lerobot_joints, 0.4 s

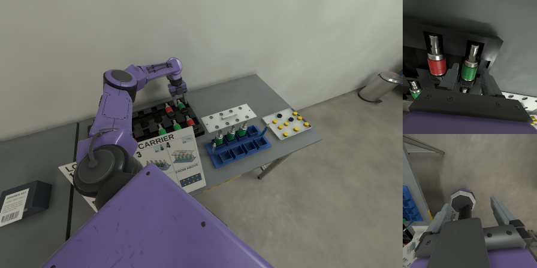R joints 131 75 69 98 -26 -136 93, 459 -420 332, 0 0 -100, -33 -95 0, 94. L joints 93 58 59 51 -35 -91 -104, 533 536 62, -8 -16 -98, 89 -46 0, 51. Torso joints 824. Base. Head 38 56. Camera 106 44 668, 44 34 -83, 61 -79 0
{"right_j1.pos": 130.8, "right_j2.pos": 74.9, "right_j3.pos": 68.9, "right_j4.pos": 98.2, "right_j5.pos": -26.4, "right_j6.pos": -135.6, "right_j7.pos": 93.0, "right_grip.pos": 100, "left_j1.pos": 93.3, "left_j2.pos": 58.3, "left_j3.pos": 59.1, "left_j4.pos": 51.1, "left_j5.pos": -34.9, "left_j6.pos": -90.8, "left_j7.pos": -103.9, "left_grip.pos": 55, "t1.pos": 823.6, "forward.pos": 0.0, "left.pos": 0.0, "turn_left.pos": 0.0, "pan.pos": 37.9, "tilt.pos": 56.0}

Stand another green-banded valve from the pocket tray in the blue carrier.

{"right_j1.pos": 130.8, "right_j2.pos": 74.9, "right_j3.pos": 68.9, "right_j4.pos": 98.1, "right_j5.pos": -26.4, "right_j6.pos": -135.6, "right_j7.pos": 93.0, "right_grip.pos": 100, "left_j1.pos": 89.5, "left_j2.pos": 56.2, "left_j3.pos": 58.9, "left_j4.pos": 48.0, "left_j5.pos": -34.1, "left_j6.pos": -87.5, "left_j7.pos": -106.8, "left_grip.pos": 55, "t1.pos": 823.7, "forward.pos": 0.0, "left.pos": 0.0, "turn_left.pos": 0.0, "pan.pos": 37.8, "tilt.pos": 56.0}
